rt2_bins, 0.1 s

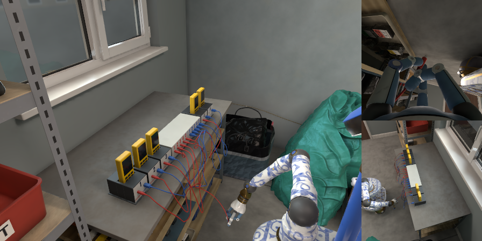R 396 -176 261, 29 47 -84, -83 56 2, 13, tips 0 -6 141, -18 -10 95, -12 11 148. Base. Camera 140 860 1501, 42 -78 -47, -89 -46 -4

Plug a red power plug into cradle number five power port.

0 128 128 132 128 128 128 239 128 128 128 128 128 128 128 128 128 128 128 128
